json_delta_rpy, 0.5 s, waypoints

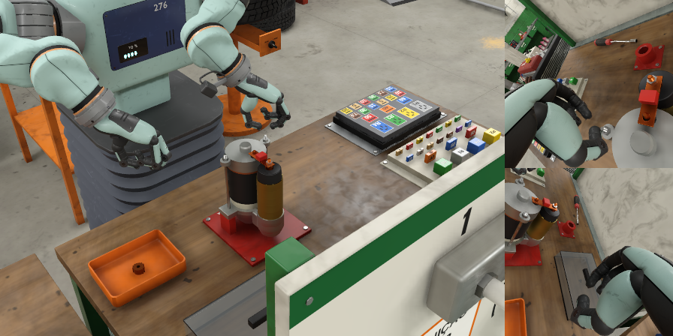R 446 -219 252, 0 0 -100, 76 65 0, 6, tips 14 26 91, 15 52 91, 5 37 62. L 420 46 203, 0 0 -100, -59 -80 0, 6, tips 15 -26 91, 15 -53 92, 5 -37 63. Base. Camera 1133 -520 795, -64 48 -60, 62 79 -3

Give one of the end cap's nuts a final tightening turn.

{"right": {"position": {"x": 0.3, "y": 0.4, "z": 0.0}, "grip": 0.08, "thumb": {"thumb_x": -0.4, "thumb_y": 0.1, "thumb_z": 0.0}, "index": {"index_x": 0.3, "index_y": -0.1, "index_z": 0.4}, "middle": {"middle_x": 0.0, "middle_y": 0.2, "middle_z": -0.7}}, "left": {"position": {"x": -0.2, "y": 0.0, "z": -24.2}, "rotation": {"roll": 0.0, "pitch": 0.0, "yaw": -0.1}, "thumb": {"thumb_x": 0.0, "thumb_y": -1.1, "thumb_z": 0.0}, "index": {"index_x": 0.0, "index_y": 1.6, "index_z": 0.0}, "middle": {"middle_x": 0.0, "middle_y": 0.0, "middle_z": 0.1}}, "base": {"forward": 0.0, "left": 0.1, "turn_left": 0.0}}
